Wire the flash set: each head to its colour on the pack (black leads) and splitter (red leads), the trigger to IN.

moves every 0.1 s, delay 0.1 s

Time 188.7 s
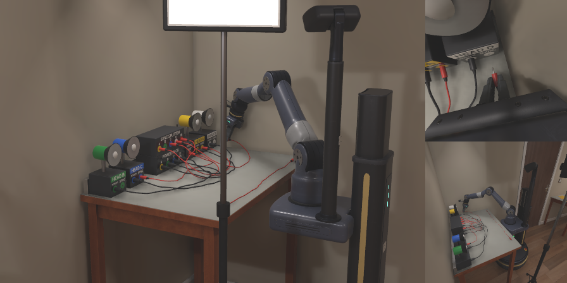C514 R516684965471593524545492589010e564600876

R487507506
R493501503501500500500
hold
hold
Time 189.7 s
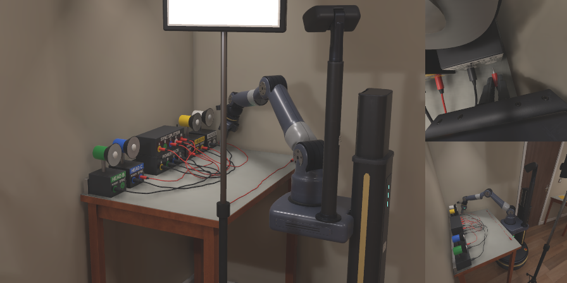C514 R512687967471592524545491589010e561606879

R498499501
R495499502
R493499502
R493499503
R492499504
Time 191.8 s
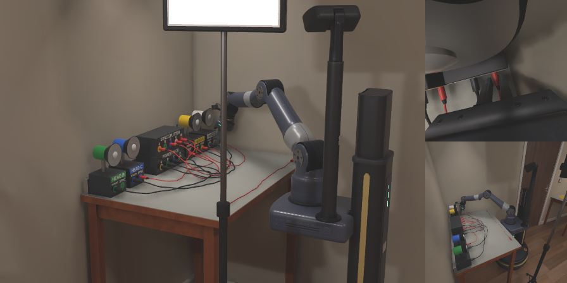C514 R506687970471592525545491589017e558610881

R508484494
R517480488499502500500
R527480481499506501500
R535483476499512501500
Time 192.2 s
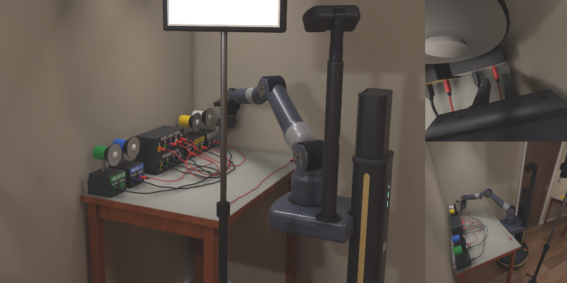C514 R510682967471593525547491588028e560604878

R540487472499519501500
R542491471498524501500
R543493471498526501500
R543495471498527501500
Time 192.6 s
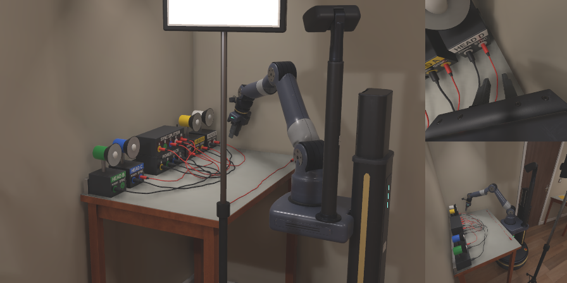C514 R527676956476592530568494573028e569589865

R543497470498527501500
R542499471498527500500
R542500471497527501500
R542500471497527501500
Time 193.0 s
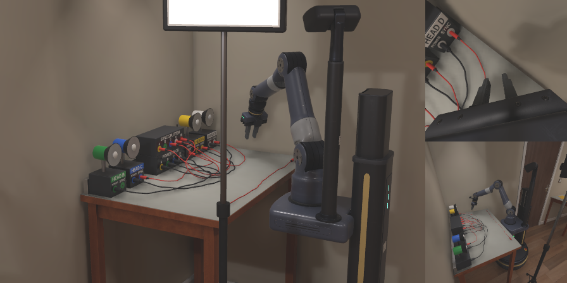C514 R546675943489593535592496539028e576578852

R543501470498527501500
R542502470498527501500
R542503470498527501500
R542505470498527501500
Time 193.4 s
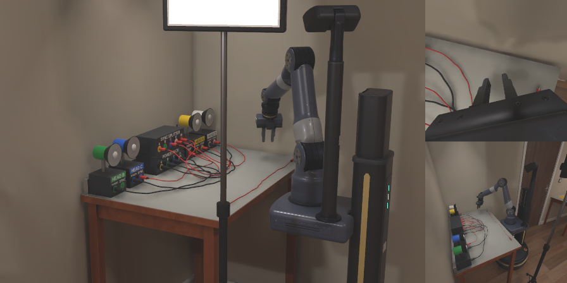C514 R564675929501594534600499499028e582573841

R542507469498527501500
R539510472498522500500
R533513476498516500500
R523515483499510500500
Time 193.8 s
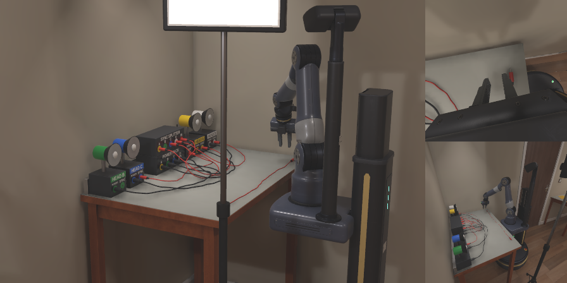C514 R582678917512595530592500462028e587570833

R513514490
R505509496
R501503499
hold
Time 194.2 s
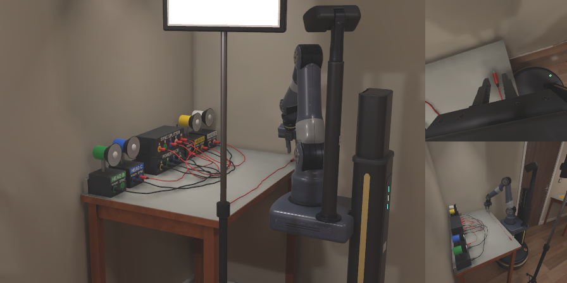C514 R589684911514595528589500454028e588570834

hold
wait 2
R499500501
hold
hold
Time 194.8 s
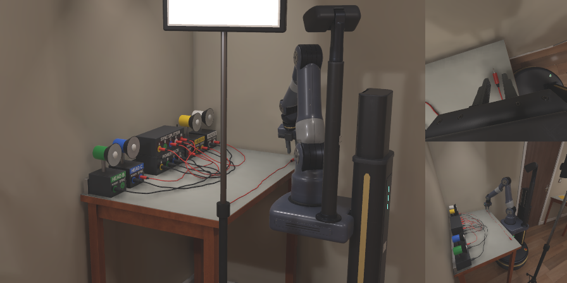C514 R589684912514595528589500454028e588570834

R500500500
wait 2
R499506499500501500491
R497513499
R497516500
R499515500499500501500
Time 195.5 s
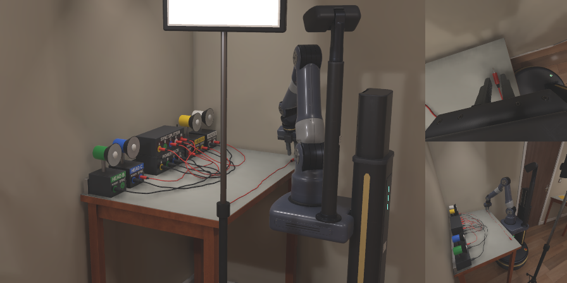C514 R588687912515595527588500453019e587571836

R500511500
R500508500
R500505499
R500502499500500500481
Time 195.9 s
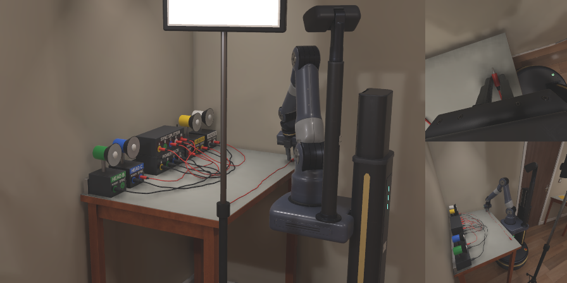C514 R588692912514595526588500453019e587572841

hold
hold
hold
R499500500
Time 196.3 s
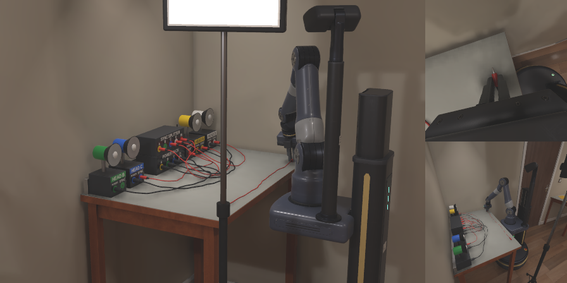C514 R588692911514595526588500453011e587572841

R499492500
R498481500501499500500
R494469498501494500500
R487462495500489500500
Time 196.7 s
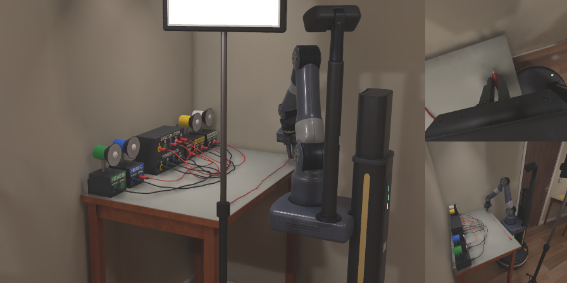C514 R587687911514595527589500455010e587571837

R475456491500484500500
R463456487500479500500
R453462483500478500500
R447470480499478500500
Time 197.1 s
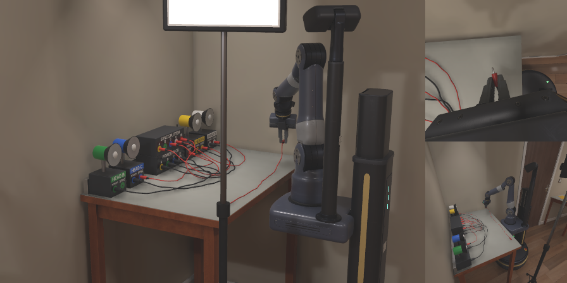C514 R574668907506595531598500480010e589568821

R443478478499477500500
R440483478500477501500
R439489477500478501500
R438492477499477501500
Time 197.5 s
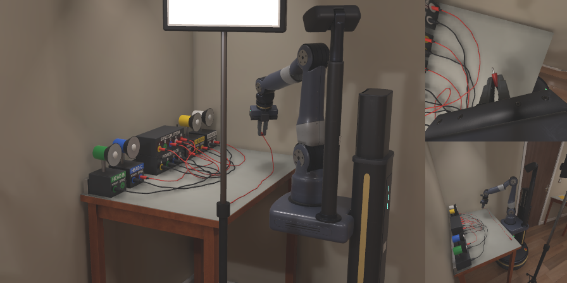C514 R549659898496595531599500513010e590567813

R438496477499477501500
R438498476500477501500
R437499475500477501500
R437499476500478500500
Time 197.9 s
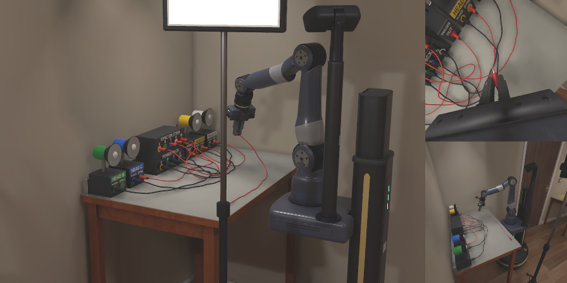C514 R525657888487595528590500543010e587568816

R437500477500477500500
R438501477499477501500
R437502476499477501500
R437503477500478501500
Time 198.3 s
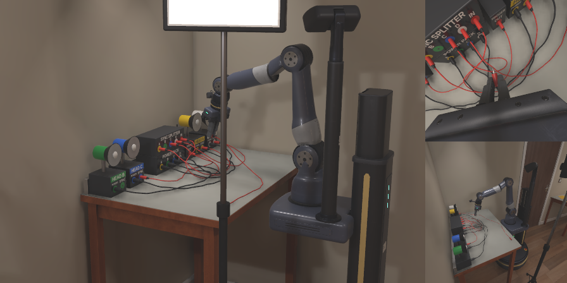C514 R495657877477595521568500574010e576569821

R440506479500482501500
R443510482500485501500
R455518492500491501500
R469524502
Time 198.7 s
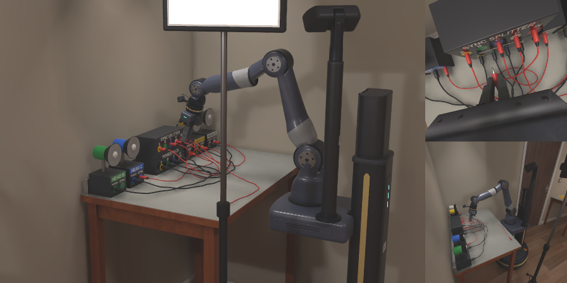C514 R469660868473595514547500588010e560574825

R478520507
R484510508500500500500
R492503505
R498500502
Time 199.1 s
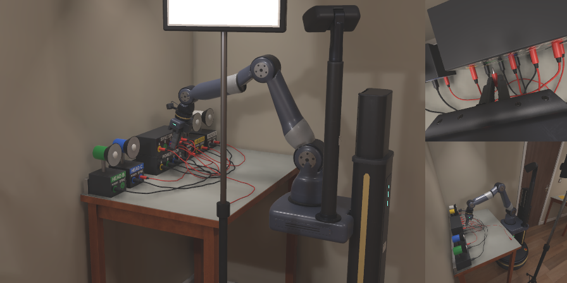C514 R460667871473595514546500589010e549580829

hold
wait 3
R502499500
hold
R502499500
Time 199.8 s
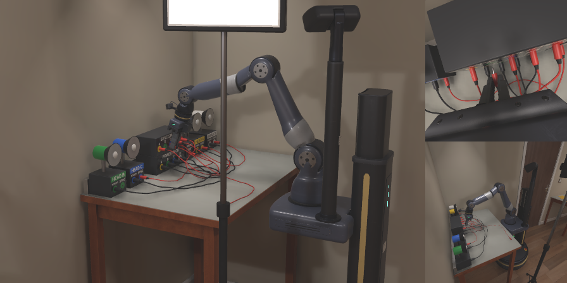C514 R460667871472595514546500589010e548580830

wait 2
R499500500
R497501501
R496501502
R497500502
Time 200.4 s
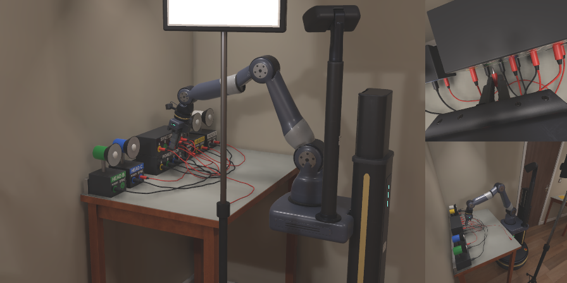C514 R459667871473595514546500589010e548581830

R497499502
R495499503
R493500504
R491500505
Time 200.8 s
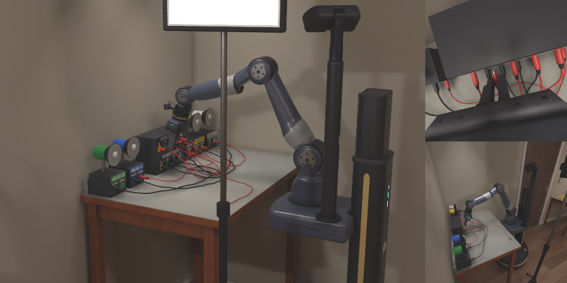C514 R457667872473595514546500589010e546582831

R489500507
R488499507
R488500507
R492500505
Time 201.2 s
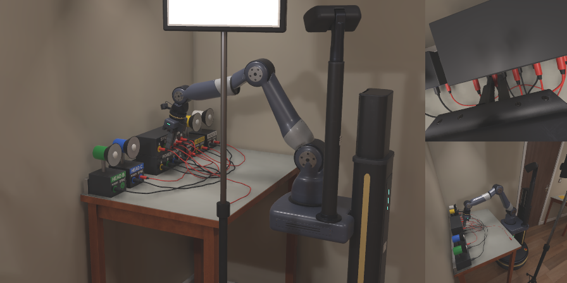C514 R455667873474596513546500589011e543584832

R497500502
R501500500
R502500499
hold
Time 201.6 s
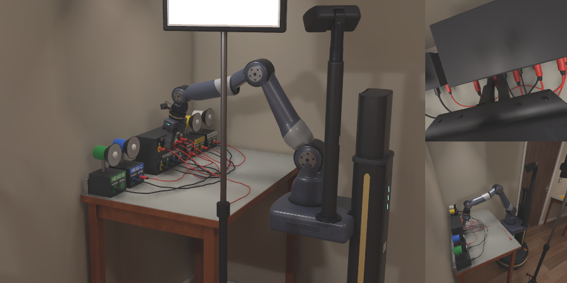C514 R455667873473595513546500589011e543584832

hold
R502499500500500501510
R502499500500500501507
hold
